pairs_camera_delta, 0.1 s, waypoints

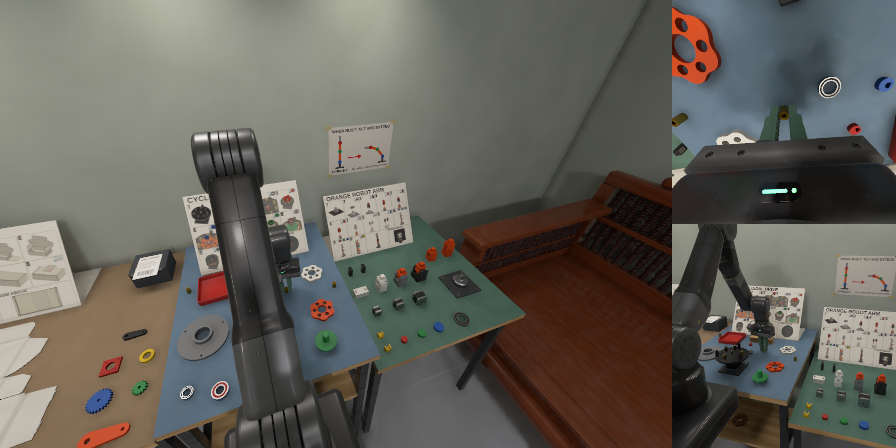R -173 225 904, 1 81 59, -99 10 -13, 13. Base. Camera 740, 0 -81 -58

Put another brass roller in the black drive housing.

position x=-1 y=-18 z=-82 grip=-13 | base forward=+0 left=+0 turn_left=+0.0
